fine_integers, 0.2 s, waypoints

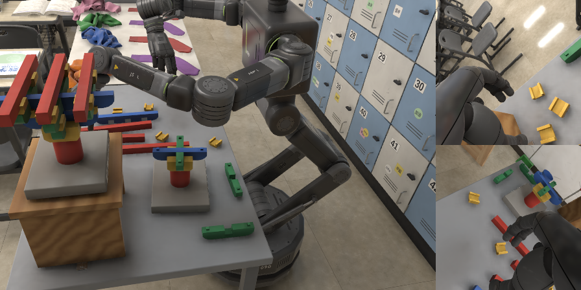R 377 -31 993, 0 0 -100, -26 97 0, 58, tips 15 11 125, 24 83 126, 6 83 125, -10 40 66, -21 39 60. L 654 232 968, -1 12 -99, -100 6 2, 57, tips 15 -11 125, 24 -83 125, 6 -83 126, -10 -40 66, -21 -39 59. Base. Camera 477 1153 1571, -20 -78 -60, -98 21 5
37674,-3145,99273,-4090,31109,2,5767,1538,1057,12482,2426,8325,12569,617,8322,12539,-974,4025,6590,-2148,3926,5977,65448,23242,96763,-20975,22325,1400,5717,1534,-1080,12461,2409,-8314,12510,595,-8282,12581,-1023,-4033,6568,-2113,-3898,5932,0,0,0

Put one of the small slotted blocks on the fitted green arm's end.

37683,-3145,99259,-4088,31108,20,5753,1534,1088,12482,2424,8344,12570,613,8332,12537,-976,4031,6605,-2129,3925,5980,71211,22537,94826,-20001,22816,1454,5746,1541,-1087,12463,2406,-8318,12507,592,-8285,12577,-1026,-4029,6498,-2075,-3904,5941,-1,5,2
